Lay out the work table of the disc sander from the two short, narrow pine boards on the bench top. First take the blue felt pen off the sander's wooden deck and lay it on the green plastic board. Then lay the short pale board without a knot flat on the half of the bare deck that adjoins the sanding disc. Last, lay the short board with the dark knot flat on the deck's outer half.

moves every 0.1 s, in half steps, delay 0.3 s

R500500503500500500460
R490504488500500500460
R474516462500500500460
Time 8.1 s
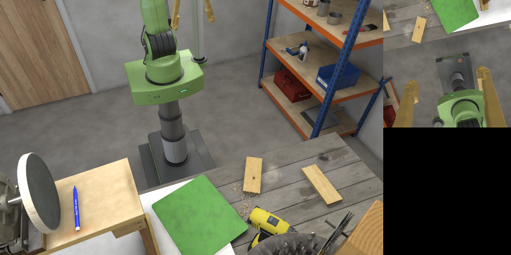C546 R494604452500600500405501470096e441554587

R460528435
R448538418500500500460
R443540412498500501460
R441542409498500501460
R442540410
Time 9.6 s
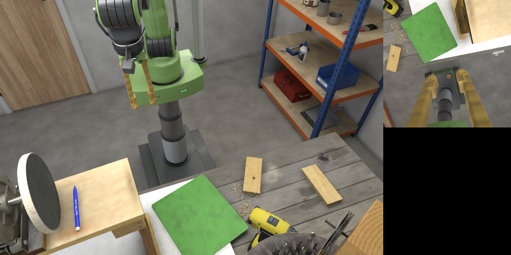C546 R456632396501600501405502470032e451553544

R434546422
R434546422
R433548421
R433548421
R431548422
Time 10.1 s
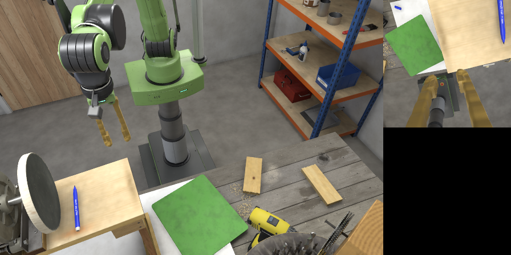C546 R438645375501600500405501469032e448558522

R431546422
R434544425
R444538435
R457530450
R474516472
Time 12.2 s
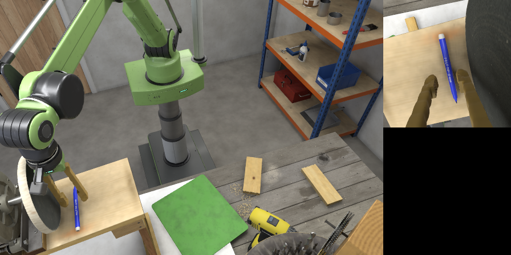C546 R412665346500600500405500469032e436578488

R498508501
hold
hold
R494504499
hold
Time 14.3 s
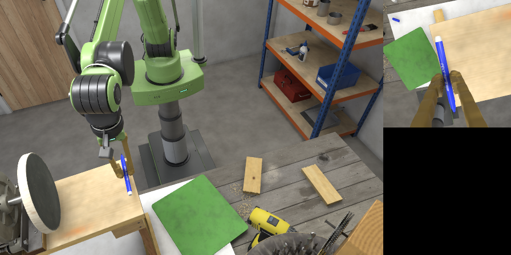C546 R447657362499600500405499468010e449565506

R578564542
R568580535
R551596528
R536604519
R523608512
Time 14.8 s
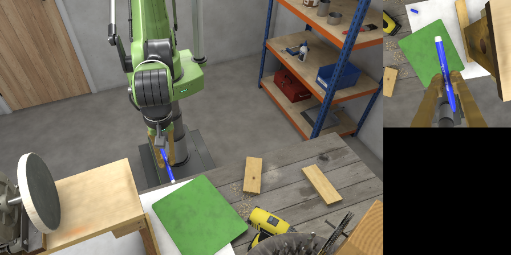C546 R474669374499600500405499468010e457562513

R516610510
R512612508
R512612508
R512612508
R514612507
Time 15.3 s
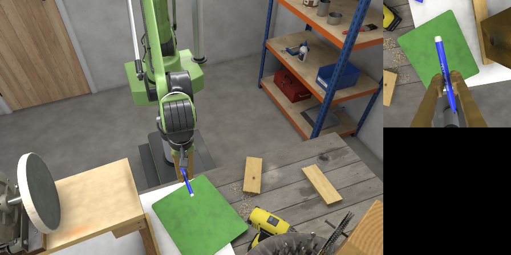C546 R482697378500600500405500469010e461567503

R514610507
R512610508
R512610508
R511602507
R511584507
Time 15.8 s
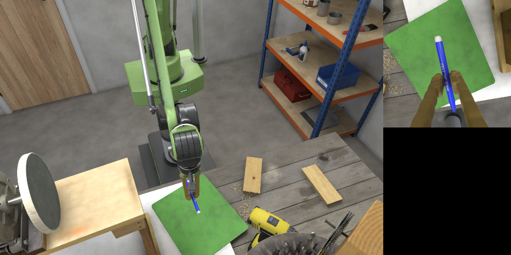C546 R485724379500600500405500468010e464575491

R507560505
R504530505
hold
hold
R498496501
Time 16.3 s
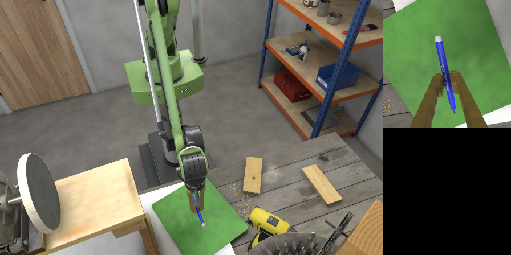C546 R488750381500600500405500468010e469588477

hold
hold
hold
R500498500
hold
hold
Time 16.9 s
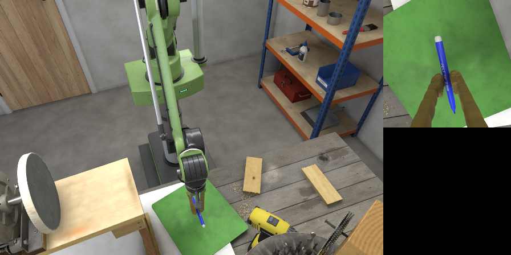C546 R488750381500600500405500468010e469588477

hold
R498518501
R498536501
R500540500
R500532503
R500526503
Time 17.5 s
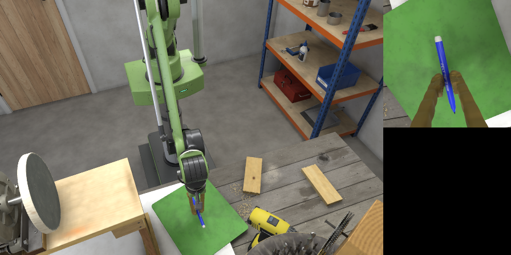C546 R488754380500600500405500468010e469590474

R500524500500500500512
R498512501
R498502501
hold
hold
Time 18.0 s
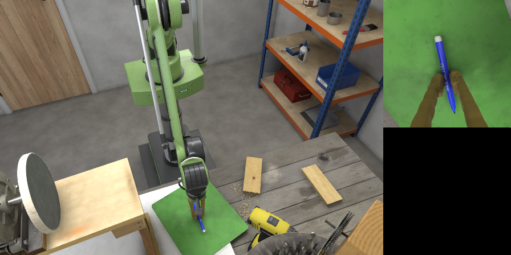C546 R488761381500600500405500468014e470595471

hold
R501474502
R504448505500500500540
R516436513498500501540
R533440522498500501540
R559452534500500500540
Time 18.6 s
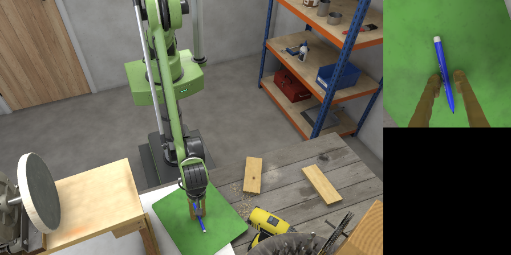C546 R488760380500600500405500468022e470594471

R578460548500500500540
R590466553499500498540
R593468553499500498540
R593470553500502500539
R594472552
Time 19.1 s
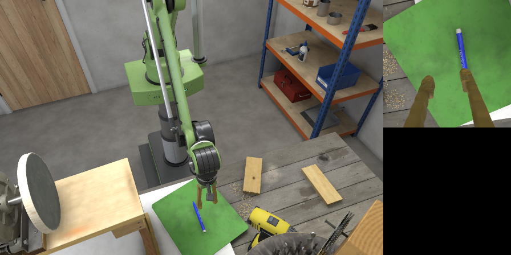C546 R502745388499600500405499468052e476583484

R597474549
R599476548500500497500
R601482544
R603486540
R606492535
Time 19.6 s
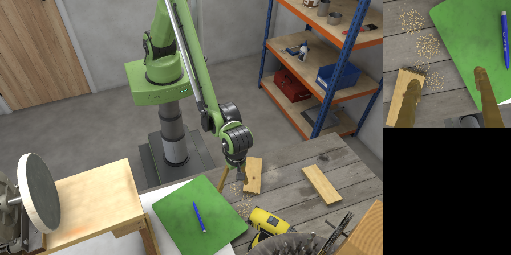C546 R525739399499600500405498469093e484579492

R606496532
R607500529500502497500
R607502523
R609508519
R608512515
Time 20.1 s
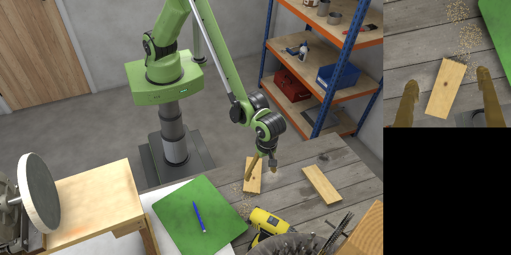C546 R554737409499600500405499469096e498581497

R608514512
R607514508
R608518505
R606520503499502498500
R605526502
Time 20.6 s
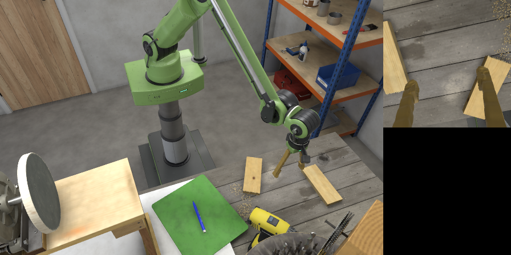C546 R583740411499600500405499470096e512591496

R602534502
R585548500
R568560501
R538560502
R517548502
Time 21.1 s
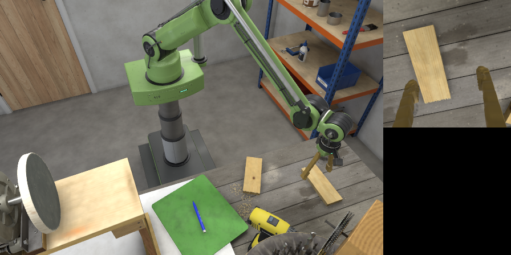C546 R607746411499600500404499471096e524603494

R503526500
hold
hold
hold
hold
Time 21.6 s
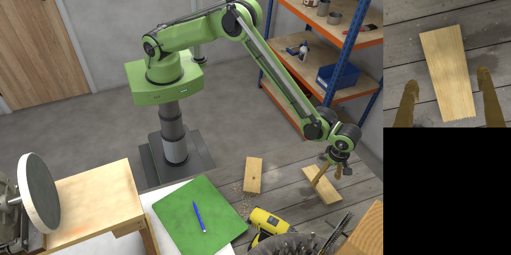C546 R617759410499600499404499471096e532616491

R494510508
R486522511502498499460
R489532509502498499460
R495530504500500500460
R501520502
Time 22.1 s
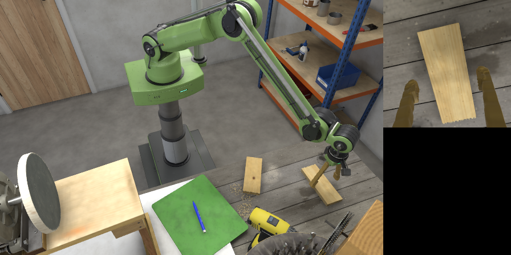C546 R616761411500600499404500471096e532616491

R501506502500500500460
R498498501500500500460
R498498501500500500460
R500498503500500500490
R501498502500500500490
